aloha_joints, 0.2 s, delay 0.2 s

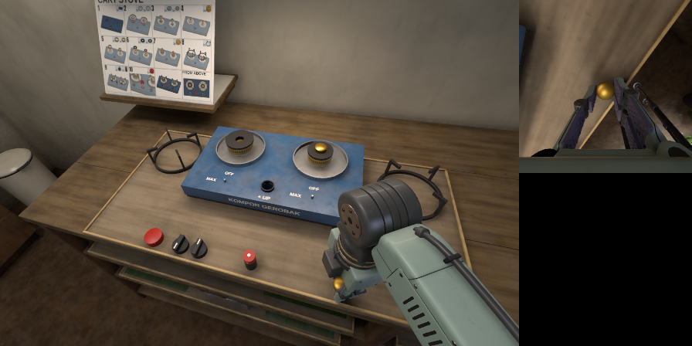R joints 74 92 -85 129 95 -93 -86, 594 -59 46, 0 0 -100, -62 -79 0, 28. Torso joints 618. Base. Camera 390 -68 554, 49 46 -74, 62 -78 -8
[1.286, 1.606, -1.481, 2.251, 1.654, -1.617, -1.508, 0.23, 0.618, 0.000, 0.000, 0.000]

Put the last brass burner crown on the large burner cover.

[1.100, 1.684, -1.401, 2.168, 1.760, -1.647, -1.391, 0.15, 0.618, 0.000, 0.000, 0.000]
